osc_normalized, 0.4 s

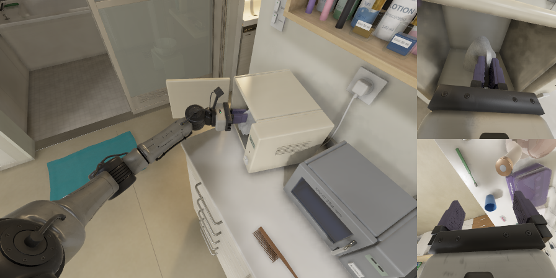R 360 -506 295, 0 0 -100, 88 -47 0, 94. L 654 371 112, 80 -59 -3, -59 -80 0, 11. Base. Head 49 52. Camera 210 57 644, 41 47 -78, 75 -66 0

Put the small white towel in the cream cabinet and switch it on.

[0.000, 0.000, 0.000, 0.000, 0.000, 0.000, -1.00, 0.234, -0.115, -0.098, -0.009, -0.007, 0.046, 0.85, 0.000, 0.000, 0.000, 0.000, 0.000]
